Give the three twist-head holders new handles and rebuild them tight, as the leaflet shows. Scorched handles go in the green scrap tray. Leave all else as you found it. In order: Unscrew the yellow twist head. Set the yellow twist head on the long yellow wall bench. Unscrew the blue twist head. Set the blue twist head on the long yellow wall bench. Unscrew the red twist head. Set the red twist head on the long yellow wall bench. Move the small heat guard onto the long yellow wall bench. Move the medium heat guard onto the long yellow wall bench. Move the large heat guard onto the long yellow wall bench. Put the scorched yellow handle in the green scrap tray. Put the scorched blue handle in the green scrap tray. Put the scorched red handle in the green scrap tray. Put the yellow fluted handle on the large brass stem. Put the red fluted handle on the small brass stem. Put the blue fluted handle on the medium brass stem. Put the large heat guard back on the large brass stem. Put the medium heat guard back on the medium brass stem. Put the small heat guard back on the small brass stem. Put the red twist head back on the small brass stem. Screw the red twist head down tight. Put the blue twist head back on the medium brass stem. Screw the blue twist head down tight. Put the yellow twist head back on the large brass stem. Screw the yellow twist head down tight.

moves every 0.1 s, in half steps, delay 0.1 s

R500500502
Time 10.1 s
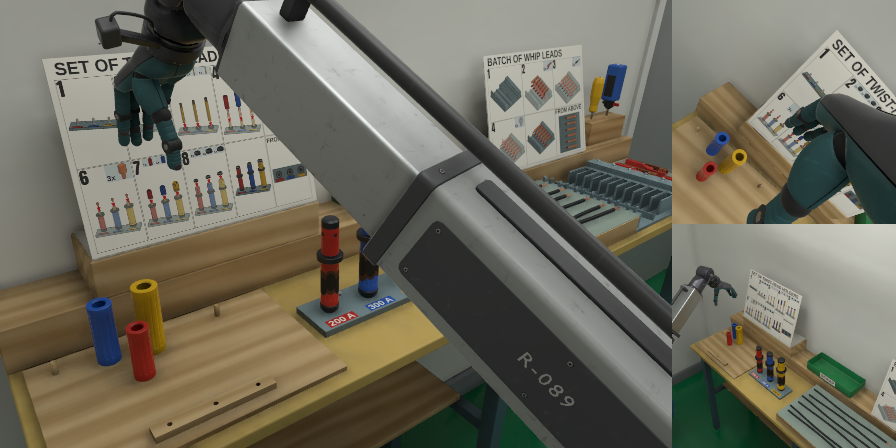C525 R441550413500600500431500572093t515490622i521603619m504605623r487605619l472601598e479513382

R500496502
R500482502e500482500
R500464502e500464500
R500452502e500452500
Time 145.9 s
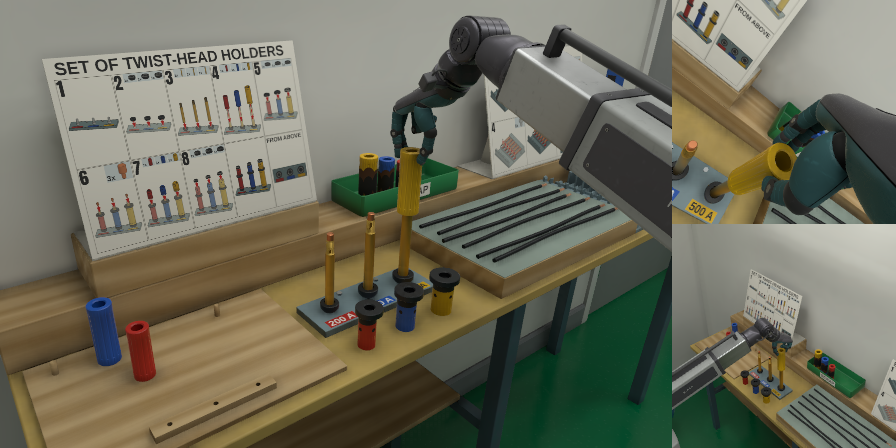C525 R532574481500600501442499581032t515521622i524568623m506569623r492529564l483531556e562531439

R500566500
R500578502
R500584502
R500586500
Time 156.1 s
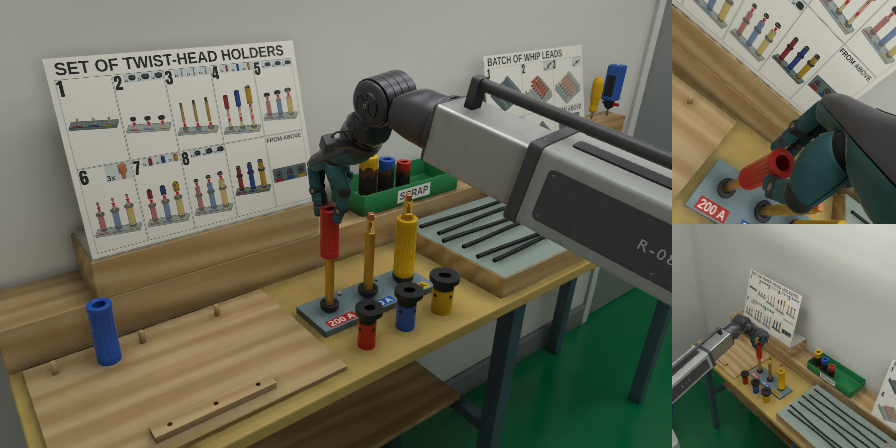C525 R496592456500600499441501581024t515523622i524562623m506562623r492529564l483531557e533548419

R500582502
R500582502
R500566500
R500546500
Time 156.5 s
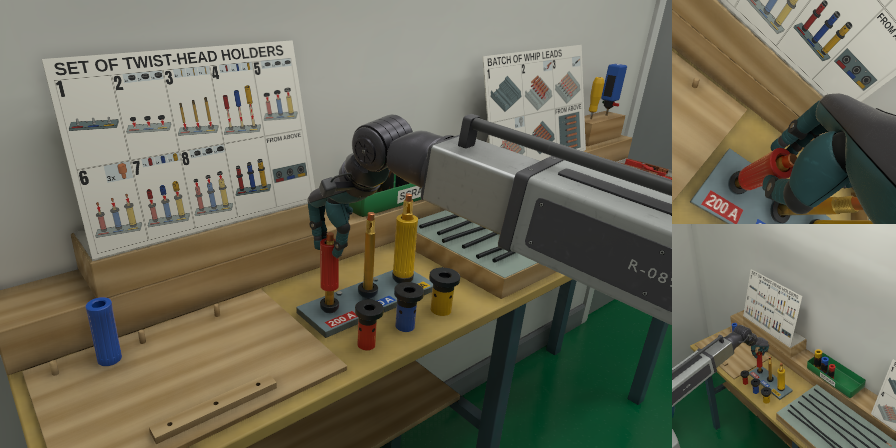C525 R496607456500600499441501581024t514523622i524562623m505562623r492529564l483531557e533559419

R500524500
Rt501515496i499495499m500493497
Rt502516496i499494499m500492497
Rt502519494i499493498m500491496
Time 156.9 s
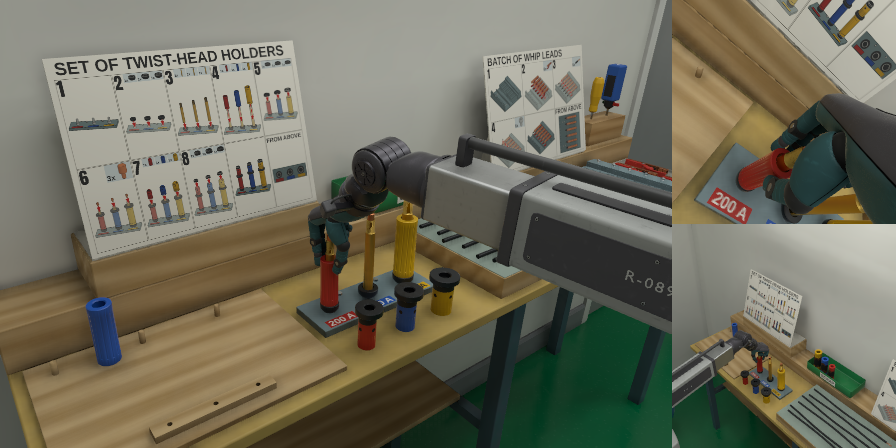C525 R496613456500600499441501581024t514523622i524562623m506562623r492529564l483531557e533564418

Rt501515496i499494499m500493497
R500502502t500505499i500498500m500498499r500500499
Rt500499500i499500500m500501500r501500500
Ri500501500r499500500
R500498502t500499500m500501500r499500500
R500484502i500501500m500501500
R500466502t500497500i500503500m500503500
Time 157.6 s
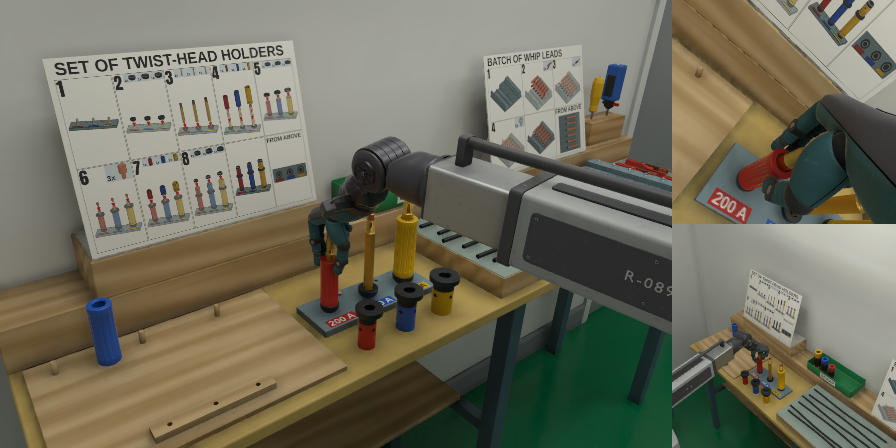C525 R496613456500600499441501581029t514520622i524563623m506564623r492529564l483531557e533564418

R500452502t501494500i500508500m500508500r500500503l500500504
R498448500500498500500t501493500i500513500m500512500r500501507
R481460490500494500500t501493500i500514500m500513500r500501505l500500509
R461474477500488500500t500497500i500509500l500499507
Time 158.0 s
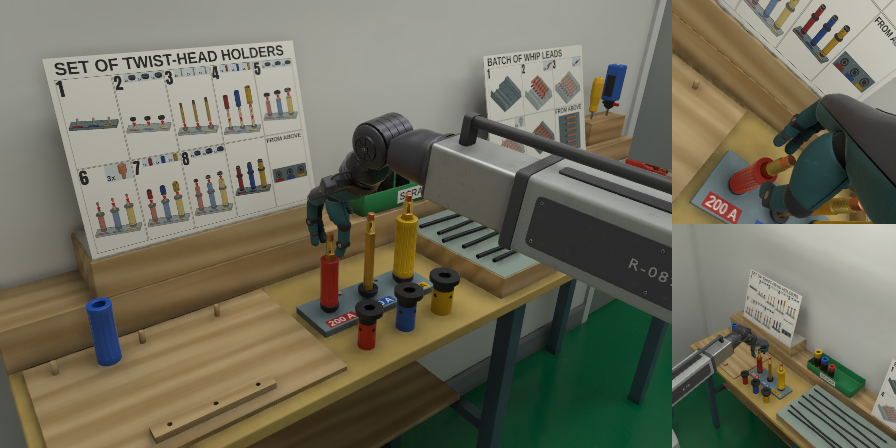C525 R496603455500600499440501580045t515514622i524574623m506574623r492529569l483531560e533557419

R431490460500480500500r499502507l500501508
R407500447500474500500t500502500
R392506441500470500500t500503500r499501503l500502504
R386508440500466500500r500500502
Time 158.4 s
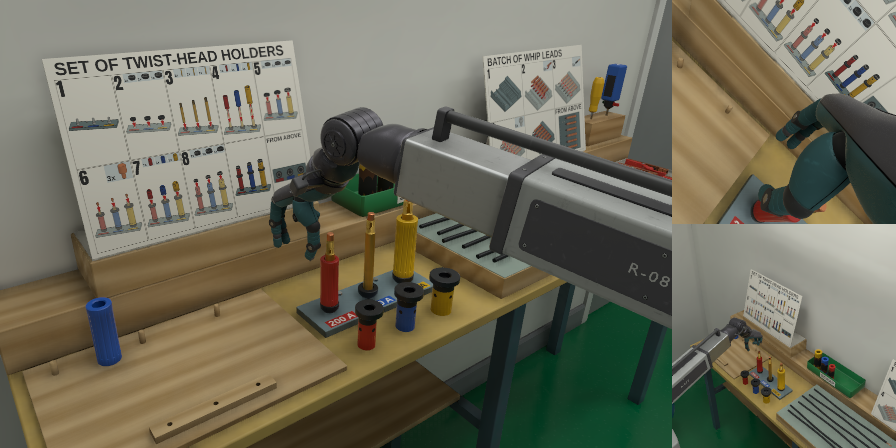C525 R477601444501600499427501568051t515514622i524580623m506580623r491531577l482532569e519554413

R380510442498466502500r500500501
R376510447498466502500l501500501
R375510451500466502500
R376510457500466502500
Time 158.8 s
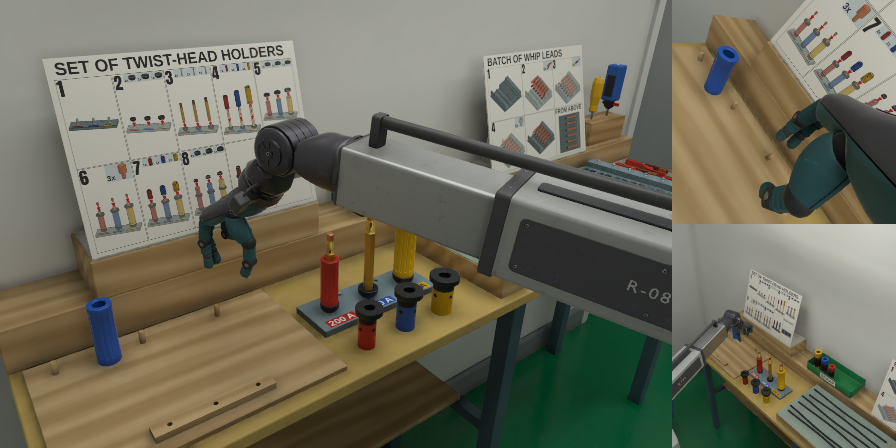C525 R451603432501600500412501548050t515515622i524580623m506580623r491531578l482532570e498556409

R372508462498468502500
R371508466498468502500
R377508471498470502500
R390508475500474502500
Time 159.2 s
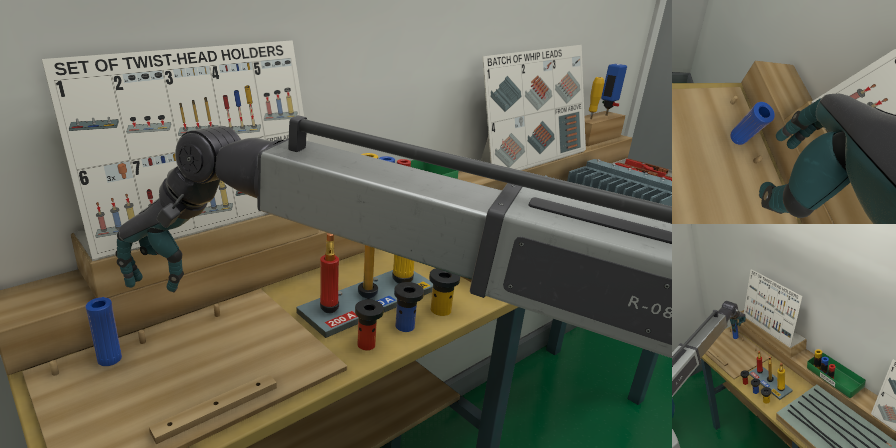C525 R428605425501600500404501529050t515515622i524580623m506580623r491531578l482532570e480557409

R415506482500480502500
R442504489500486502500
R471502496498492502500
hold
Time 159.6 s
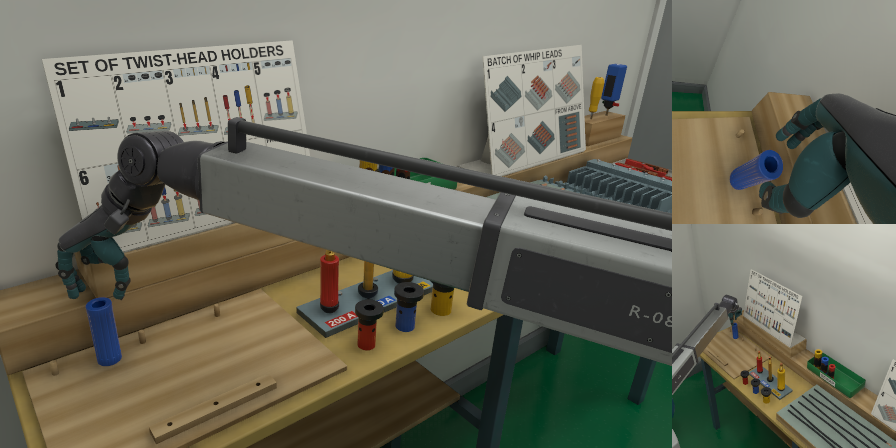C525 R411606421501600500401501515050t515515622i524580623m506580623r491531578l482532570e461558410

hold
hold
R501516506t500501500i500502500m500498500
R499532510500502502500t500504500i500499500m500495500
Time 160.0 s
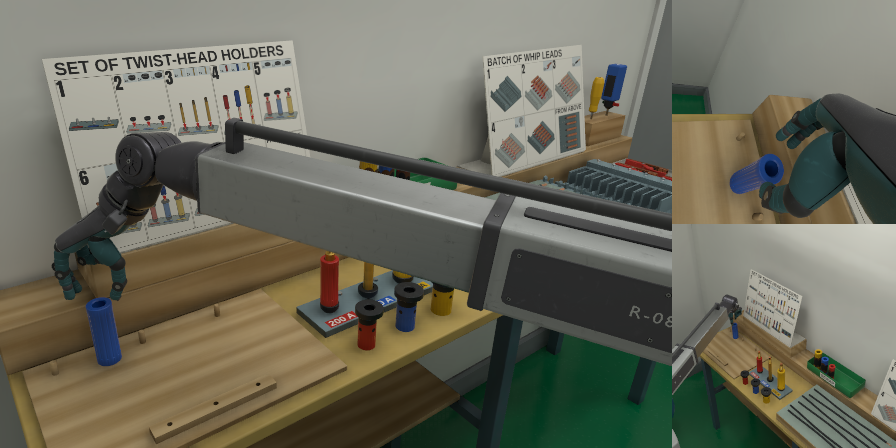C525 R411606421500600500401500515050t515515622i524580623m506580623r491531578l482532570e461558410

R499540508
R500534504i500499500m501495500
R500522502t500502500i500499500m501495500
Rm500495500
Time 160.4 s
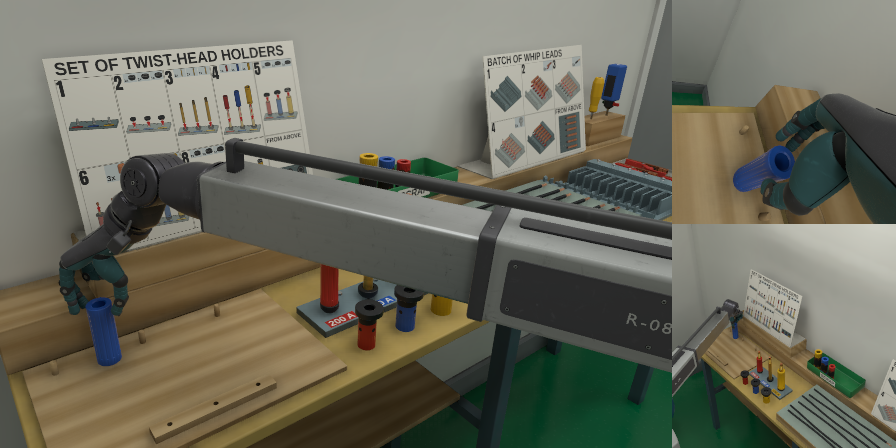C525 R411614422500600500401500516043t515519622i524579623m507573623r491531578l482532570e461565410

Rt500502500m500495500
Rt500504500m500495500
Rt500505500m500495500
Rt500505500m500495500
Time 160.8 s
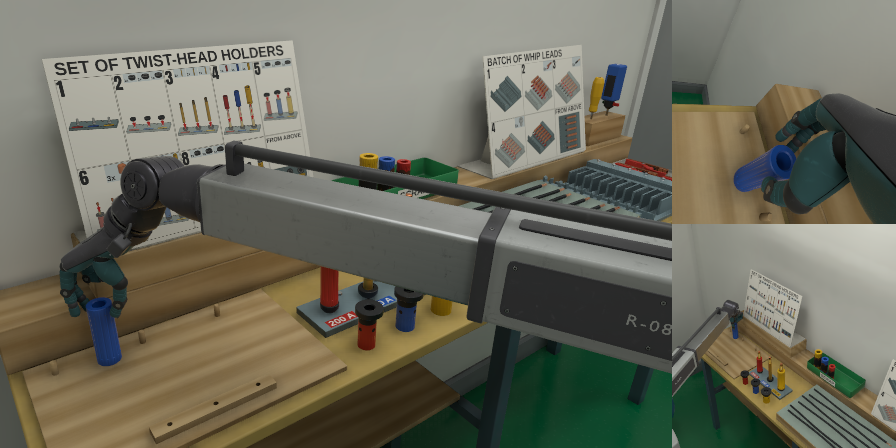C525 R411614422500600500401500516037t515521622i524579623m507568623r491531578l482532570e461565410

Rt500501500i500504500m500499500
Rt501508498i499500500m500495498r500500498l500500499
Rt501516495i499496499m499491496r500499496l501500497
Rt502520493i499492499m499489495r500499496l502499496
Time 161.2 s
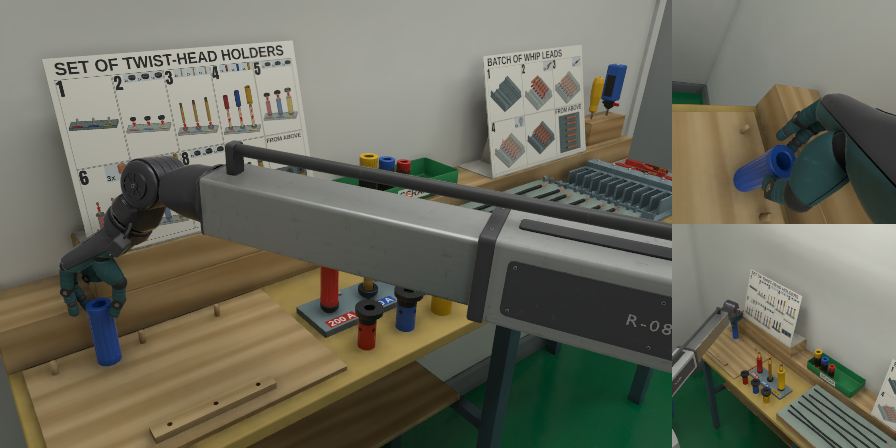C525 R411614422500600500401500516036t515523622i523580623m507568623r491531577l482532570e461565410

Rt501518495r500499496l502500496
Rt500517495i500494500m500484495r500499496l502500496
Rt499515496r500499496l501499496
Rt498515496m500482494r500499496l501499496
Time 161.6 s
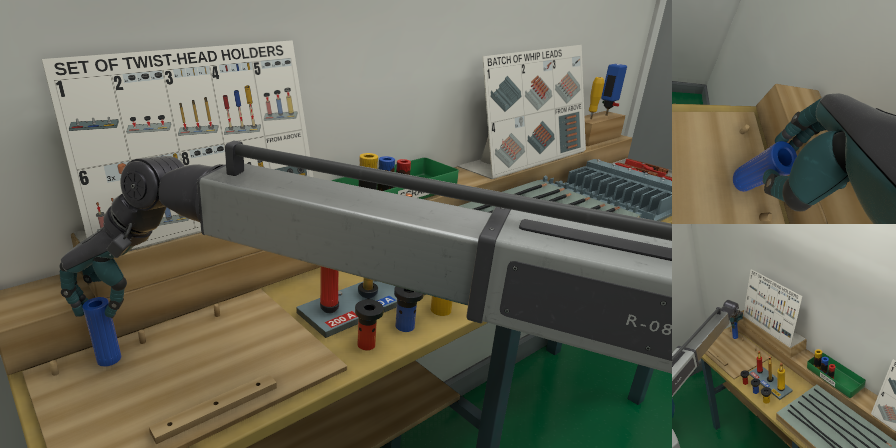C525 R411614422500600500401500516029t517527621i523572623m506570624r492530573l483531564e461565410

R502494502t498516495r500499496l501499496
R502472502r500499496
R504446503r500499496l500500498
R521430507500504500500r500499496l500501498
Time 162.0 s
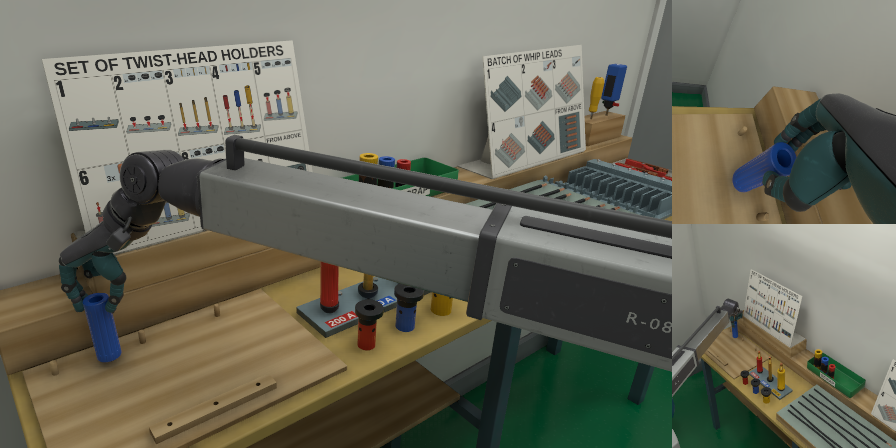C525 R411609422499600500401499516029t516526622i523571623m507569624r492528568l484530559e462561411

R546428514500510500500
R578432525500516500500
R603436532500520500500t498517495r500501497
R617444534500522500500
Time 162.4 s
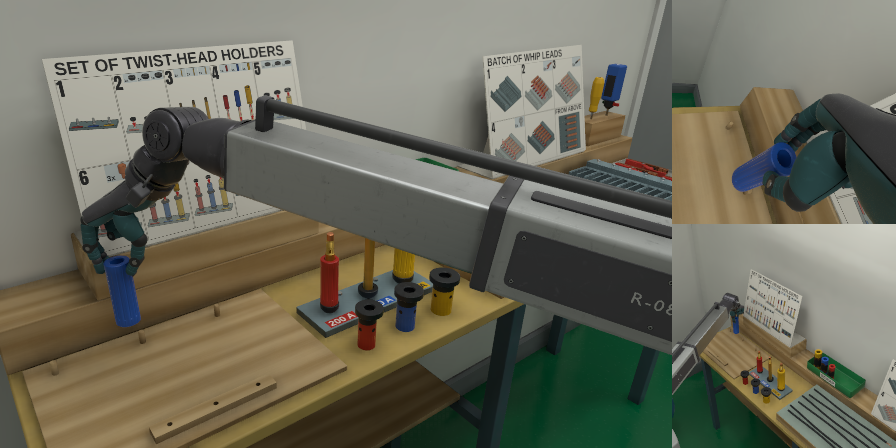C525 R423596426499600500403499524029t516526622i523571623m507569624r492528566l483531557e470551411

R622450537500524498500
R622454539500524498500
R622458541500524498500
R622458543500524498500
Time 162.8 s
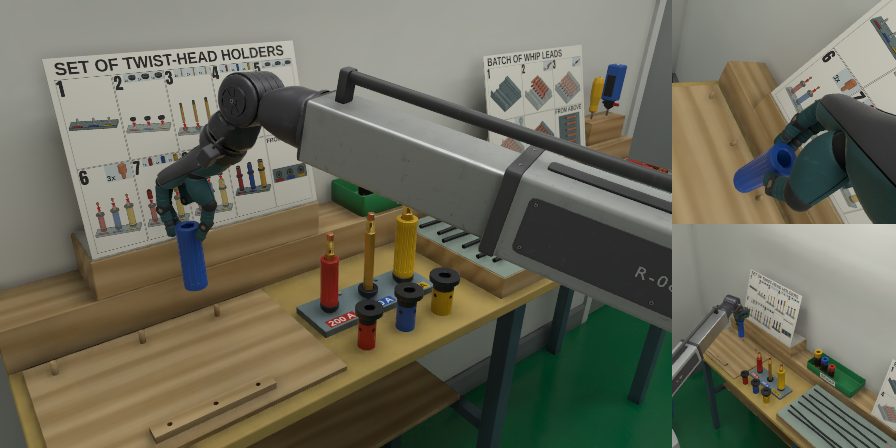C525 R451585434499600500410499543029t516526622i523570623m507569624r492529565l483531557e499540412

R621460547500526498500
R619458552500526498500
R616458556500526498500
R613458563500526498500
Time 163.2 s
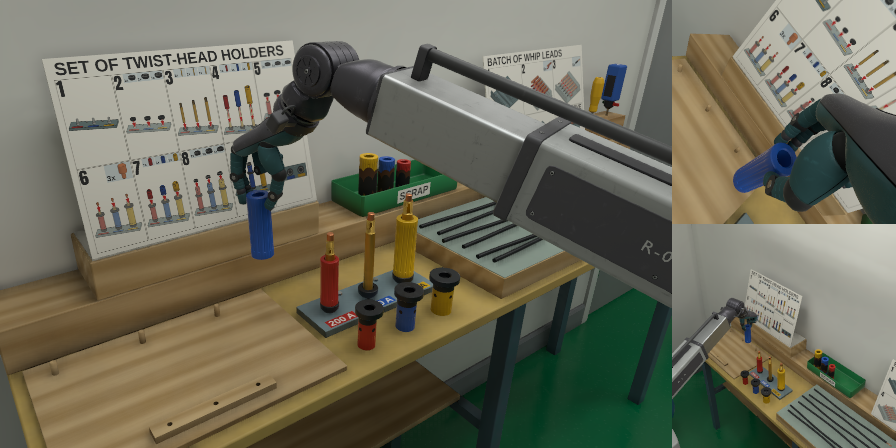C525 R476576445499600500419499559029t516526622i523570623m507569624r492529565l483531557e519533416

R611460567500526498500
R611462569500526498500
R611464569500526498500
R605474566500524498500
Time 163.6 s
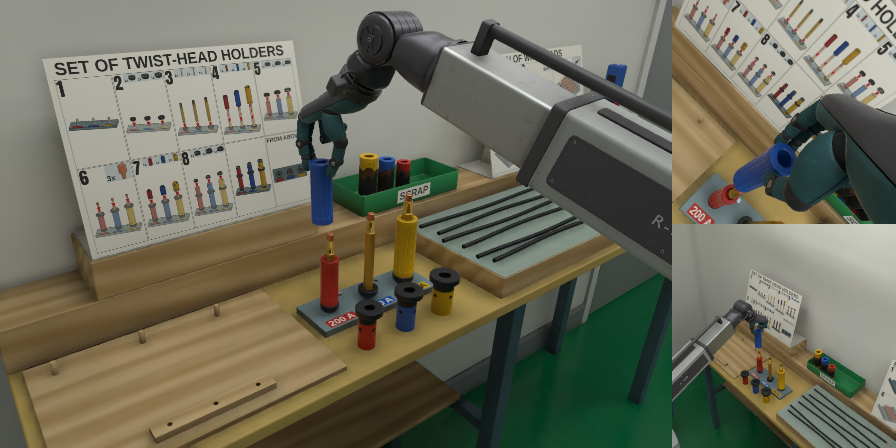C525 R496569457499600500430499571029t516526622i523570623m507569624r492529565l483531557e533528421

R594486561502522498500
R568504546502516498500
R542518527500510500500
R518516514
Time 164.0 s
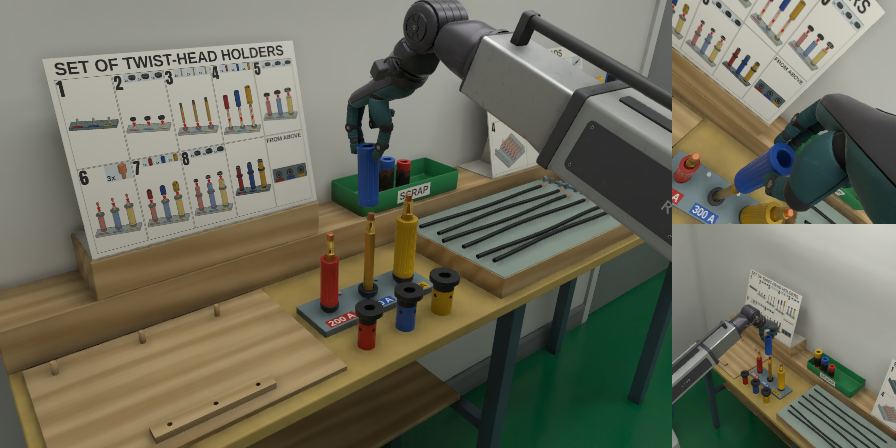C525 R513567467499600500440499580029t516526622i523570623m507569624r492529565l483531557e546526428

hold
hold
hold
hold
hold
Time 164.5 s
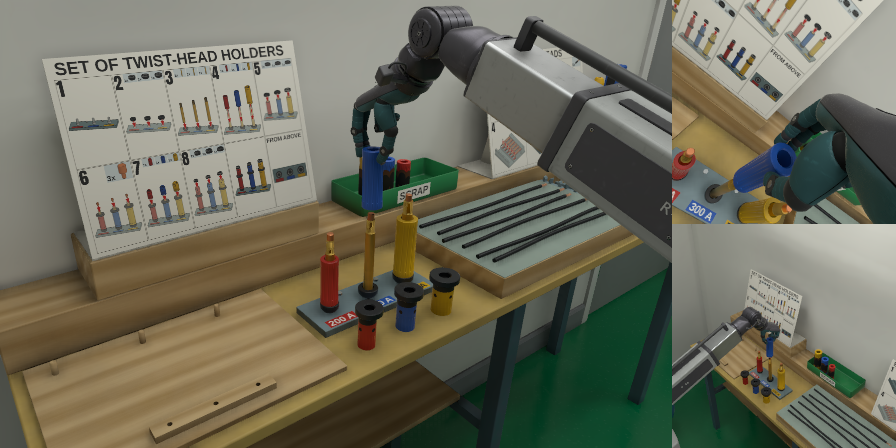C525 R515569468499600500441499581029t516526622i523570623m507569624r492529565l483531557e548527429

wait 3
R500508498504502501500
R501518496506502503500t498516495m499482493r500500498
R501530496
R500538500
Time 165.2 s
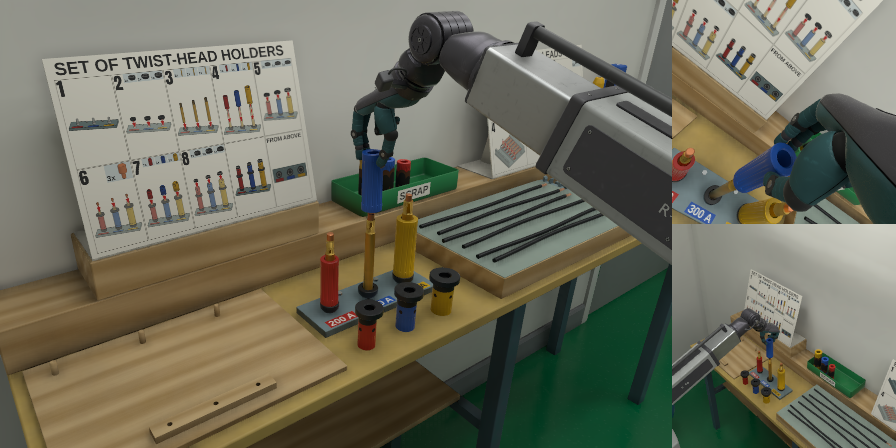C525 R515570468498600503442497581029t515526622i523570623m507569624r492529565l483531557e549530427

R498544502
R500544500
R500546500
R500548502
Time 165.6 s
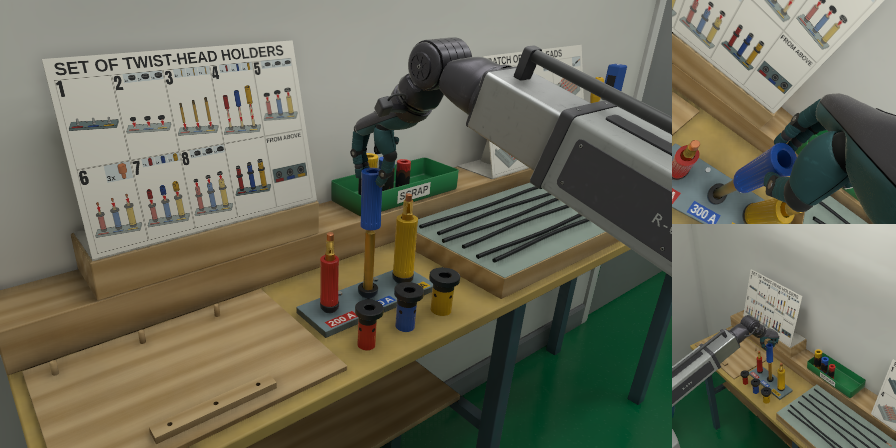C525 R515579467498600503442496581029t515526622i523570623m507569624r492528564l483531557e549537426

R500566502
R500582502
R500592500
R500590500
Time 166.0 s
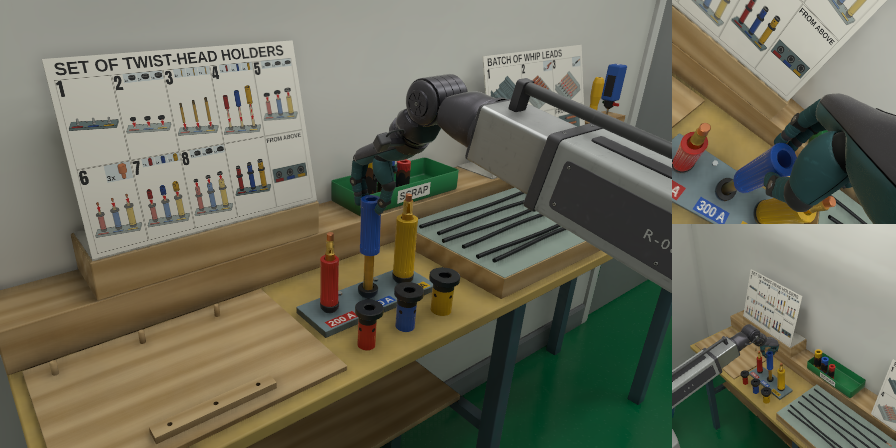C525 R515593468498600503442496581029t515526622i523570623m507569624r492528564l483531557e549549426

R502572500
R500550500
R500526500
hold
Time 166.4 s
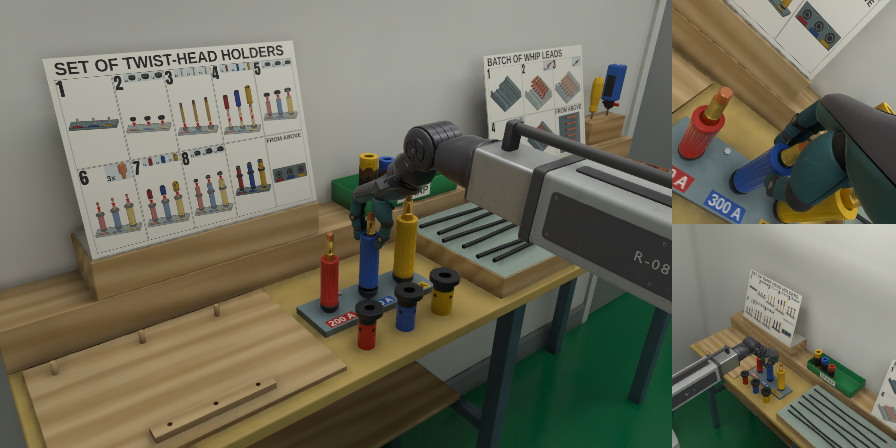C525 R515609467498600503442496581029t514526622i523570623m507569624r492528564l483531557e550562425

R500502502
R500502502500500500500
Rt500512497m499486495
Rt500504499m500495499r500500499
Rt500499500m500501500r501500500l501500500
Ri500501500r499500500l500500499
R500498502i500502500m500501500r499500500l499500500
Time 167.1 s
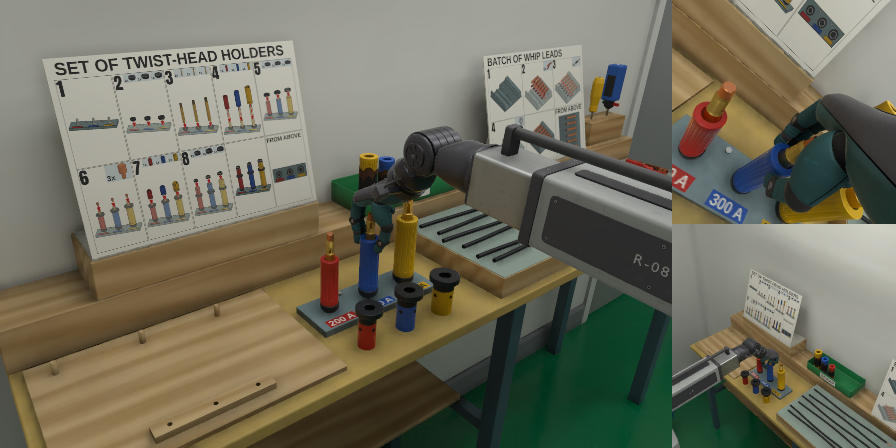C525 R515610467498600503442496581031t514524622i523570623m507570624r493528565l483531557e550562425

R500486502t500499500i500502500l500500501
R500472502t500497500i500504500m500503500l500500501
R500454500t500493500i500507500m500508499r500500503l500500502
R502440500500498500500t500491500i500510500m500510499r500501506l500500508
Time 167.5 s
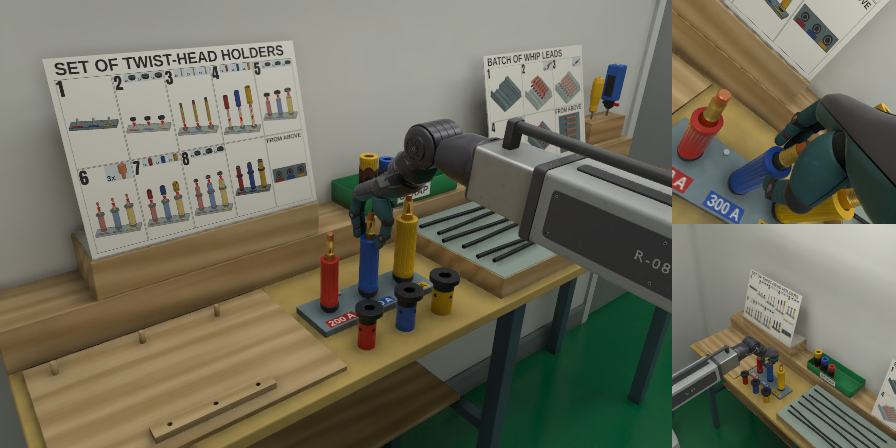C525 R515604467498600503442496581039t514521622i523575623m507574624r492528566l482531557e550558425

R514426498500490500500t501490500i501511500m499511499l500500506
R532422494500480498500t501489500i501512500m499510499l500501508
R565448486498462496500t500491500m499508500r500501503
R594488478498444496500m500504500r500501503l500501504
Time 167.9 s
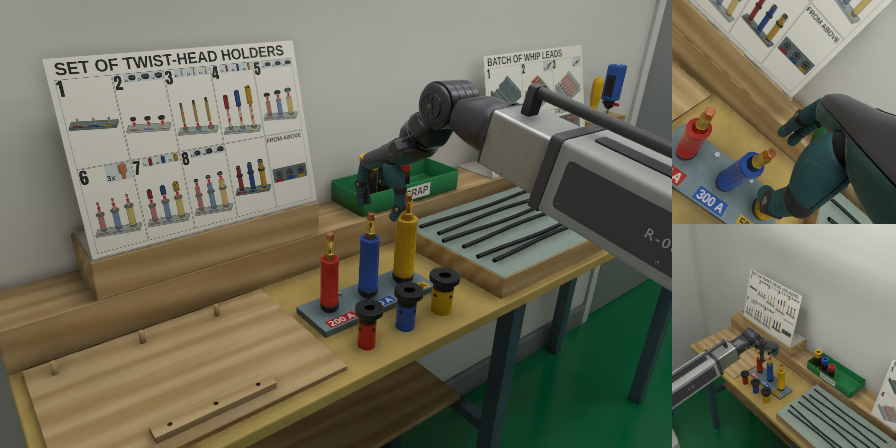C525 R522590466499600503430497571065t515508622i524590623m506588623r492530572l482531565e558546426

R610530476496434497500t500498500i499500500r499501503
R610562476496432497500i500499500r499501503l500501502
R588590481496444497500r499501503l500501502
R561602486498462498500l500501502
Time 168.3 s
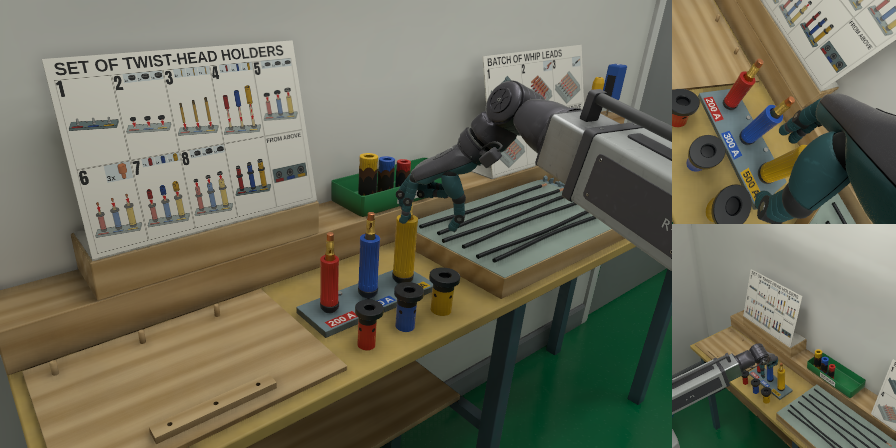C525 R542598461499600502407499537068t515506622i524589623m506589623r491531576l482532568e576551430

R531588492498480498500r500500501
R514564496
R502534500
R500512502
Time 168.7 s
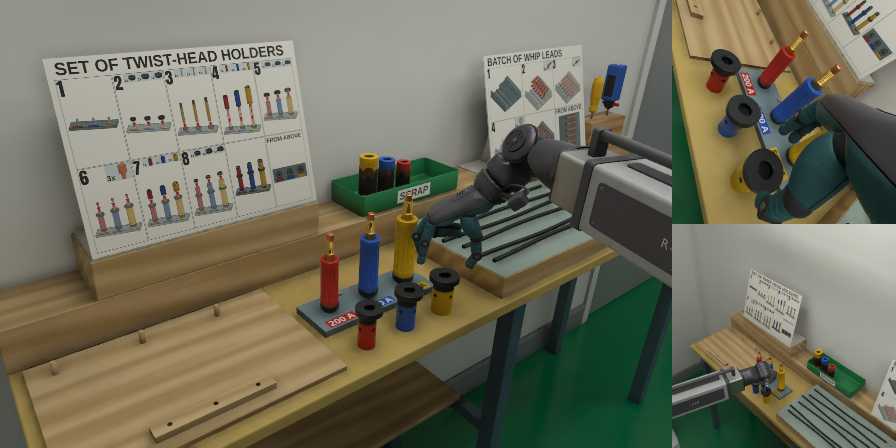C525 R548614459500600501403500525068t515506622i524589623m506589623r491531578l482533569e583565432

Rl500500501
hold
R498502500t500501500i500496500m500498500l501500502
R498514500498498500500t500505500i500493500m500495500
R500528502i500493500
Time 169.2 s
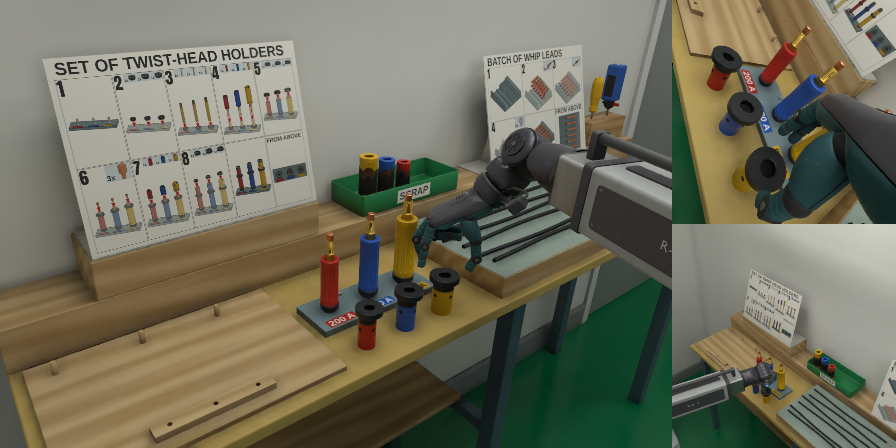C525 R548615459500600500403500525066t515507622i524587623m506588623r491531578l482533570e583566432

R500534502i500493500m500495500
R500530500t500502500i500493500m500495500
R498518502t500502500i500494500m500495500
Rt500503500i500495500m500495500
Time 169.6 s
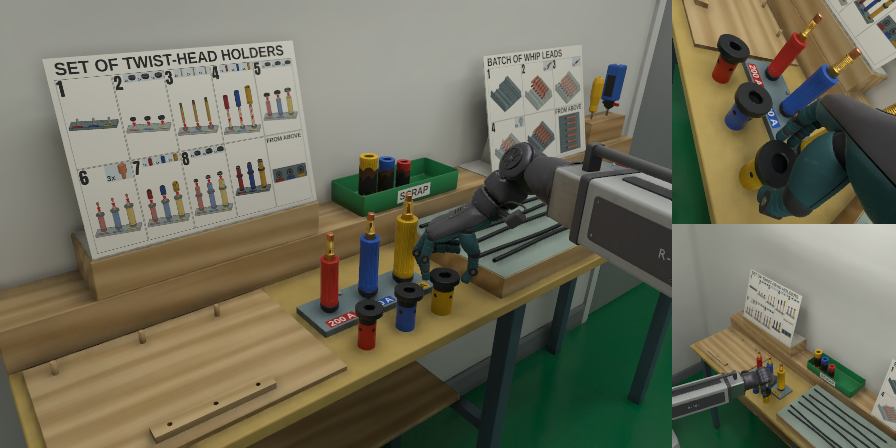C525 R548622460500600500403500524052t515512622i524577623m506580623r491531579l482532570e583572433

Rt500504500i500495500m500495500
R500500500t500499500i500501500m500495500
Rt500499500m500494500
Rt500508499i499497500m500497499r500500498l500500499
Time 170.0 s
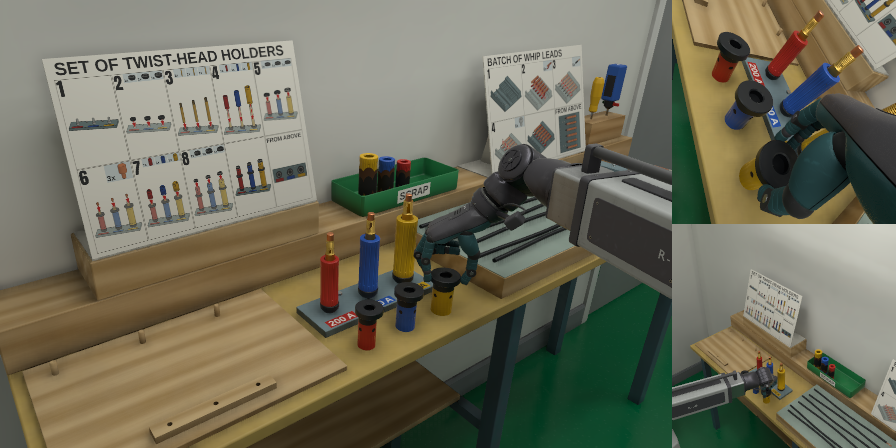C525 R548622460500600500403500524050t515511622i524576623m506576623r491531579l482532570e583572433

Rt501518497i499492499m500495498r500499496l501499497
Rt501524495i499489499m500492497l502499496
Rt501521496m500489497r500499496l502499496
Ri499488499m500488497r500499496l502499496
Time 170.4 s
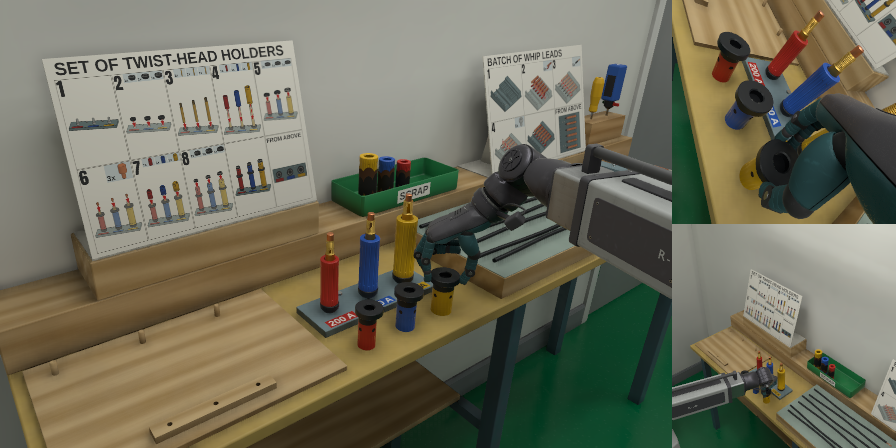C525 R548622460500600500403500524046t515515622i524575623m506577623r491530576l483531567e583572433

Rr500499496l501499496
Rr500499496l501499496
Ri498489498r500499496l501500496
Rt502521495r500499496
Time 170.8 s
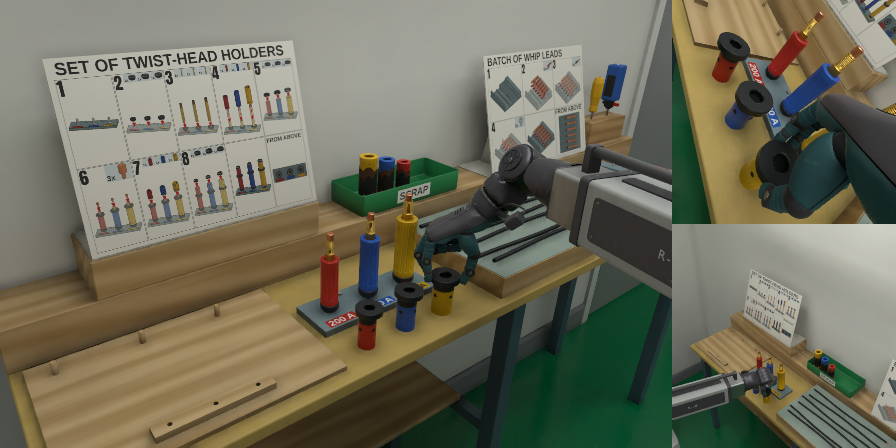C525 R548622459500600500403500524046t515515622i524574623m507576623r492529570l484530560e583572433

R498498502r500499496l500500498
R498488502r500499496l500500498
R500474500
R500444500r500500496l500501499
R499414504
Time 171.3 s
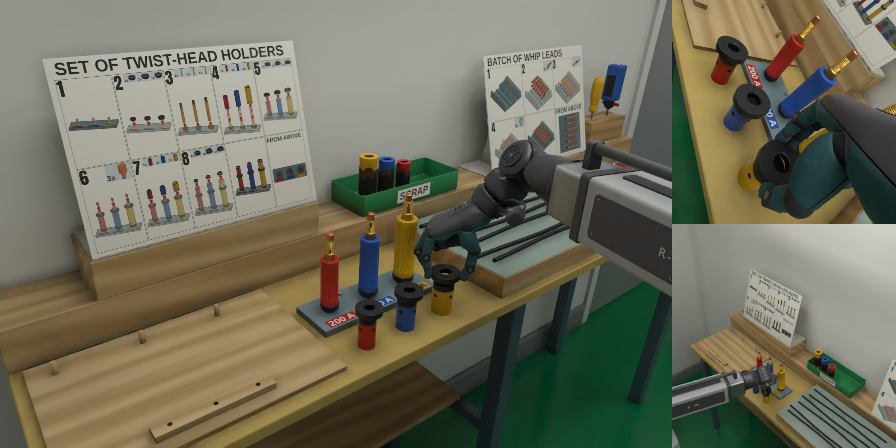C525 R548619459500600500403500524046t515515622i524575623m507576623r492528567l483530558e583569433

R495390507500504500500
R491378511500508500500
R486380520500516500500
R479392529498524500500
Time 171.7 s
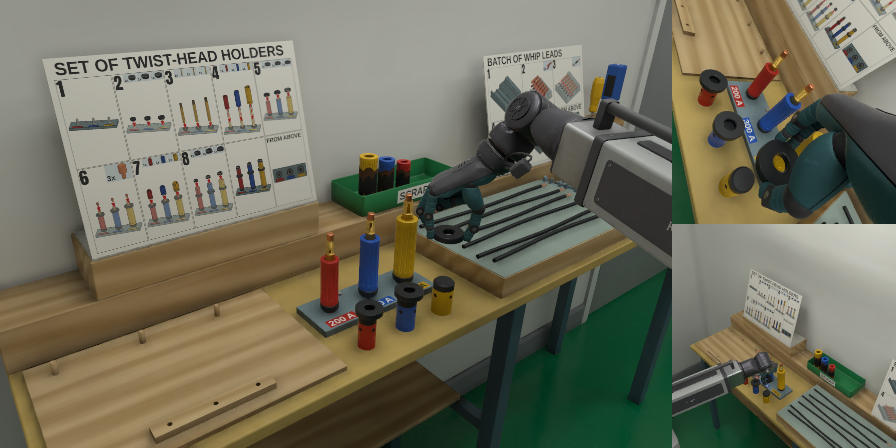C525 R547598460500600500404500527046t515515622i524575623m507576623r492528565l483531557e583552433

R472428538498534500500
R466468549500544500500
R455504562500558500500
R450522569500564500500
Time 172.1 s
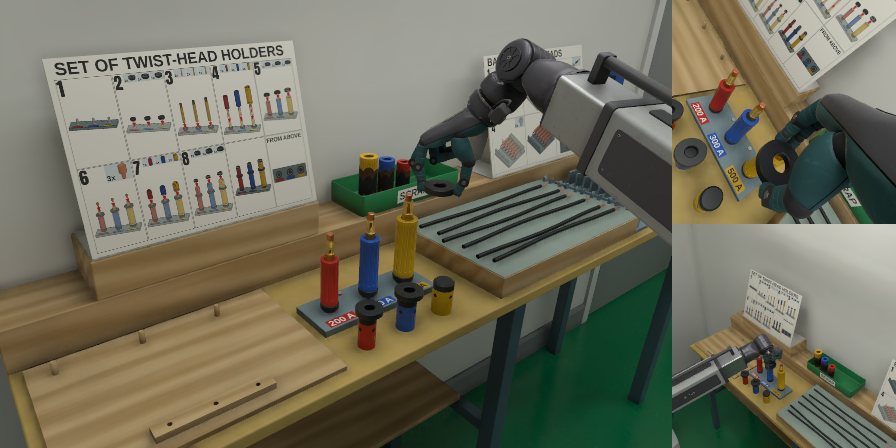C525 R541582469500600499415501553046t515515622i524575623m507576623r492528565l483531557e573539436

R455526560502556500500
R467520544504542500500
R483510526504522500500
R493506511502508500500
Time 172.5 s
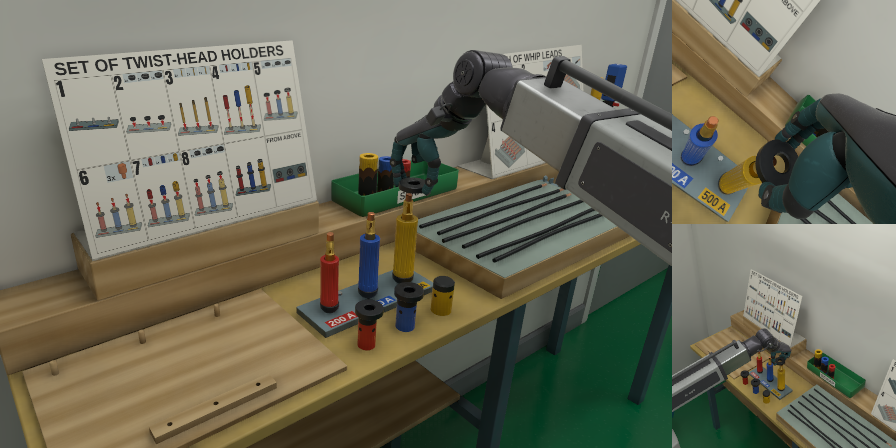C525 R533586479500600499438501579046t515515622i524575623m507576623r492528565l483531557e564542439

hold
hold
R498508500
R498518502500500502500
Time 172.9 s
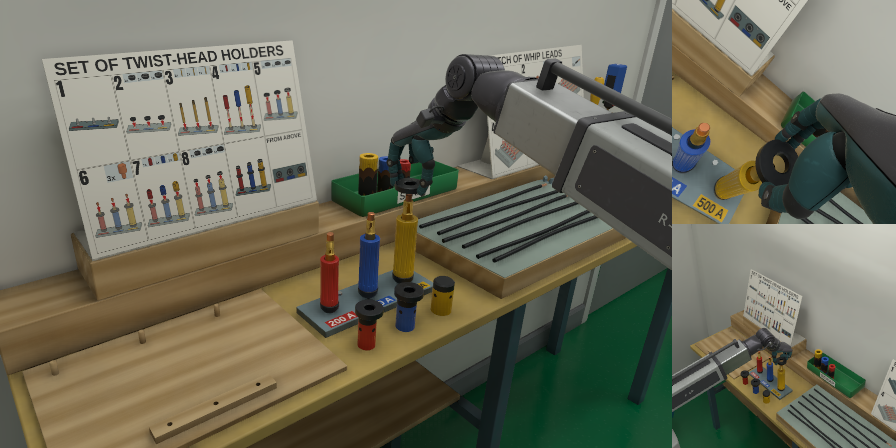C525 R532587481500600500441500581046t515515622i524575623m507576623r492528565l483531557e563542439

R498528502
R500536502
R500542500
R500542500
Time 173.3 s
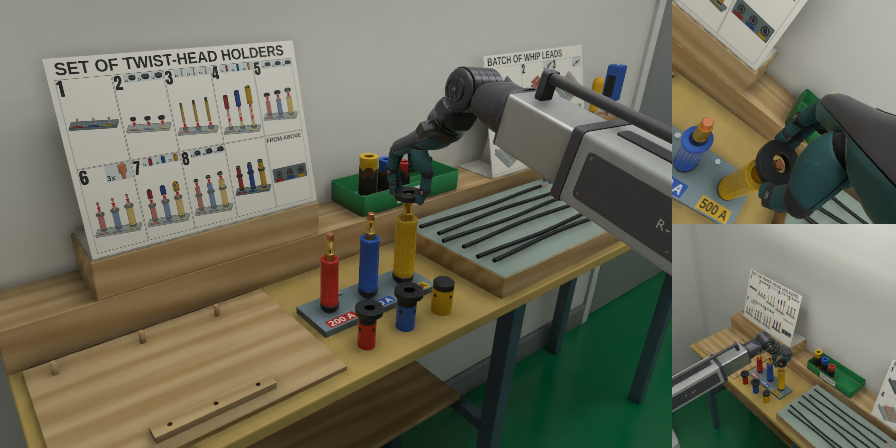C525 R532592481499600500441500581046t515515622i524575623m507576623r492528565l483531557e563547439

R500540500
R498538502
R498524502
hold
